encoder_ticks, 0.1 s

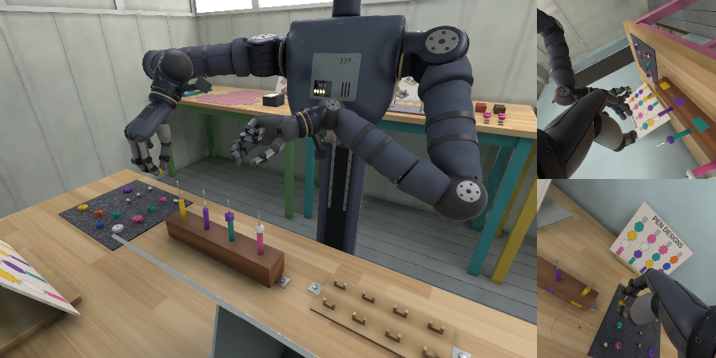R joints 79 71 -77 128 -126 78 -113, 488 -282 148, 0 -1 -100, 99 -13 0, 6, tips 16 34 124, 23 56 125, 6 55 125, -10 42 56, -22 41 51. L joints 41 18 -78 135 -12 -68 -26, 408 -98 169, 96 -11 -26, 12 99 0, 28, tips 15 -25 124, 24 -69 126, 6 -68 125, -10 -40 66, -21 -39 60. Torso joints 709. Base. Camera 885 204 407, -79 -41 -46, -45 89 -3
2942,2850,1167,3503,617,2937,757,6,16,34,124,23,56,125,6,55,125,-10,42,56,-22,41,51,2519,2252,1161,3587,1908,1273,1751,28,15,-25,124,24,-69,126,6,-68,125,-10,-40,66,-21,-39,60,709,0,0,2048

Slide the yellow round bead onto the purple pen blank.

2965,2753,1177,3496,620,3017,811,0,16,43,121,22,51,124,6,52,123,-10,42,56,-22,42,51,2519,2252,1161,3587,1908,1273,1751,28,15,-25,124,24,-69,126,6,-68,125,-10,-40,66,-21,-39,60,709,0,0,2048
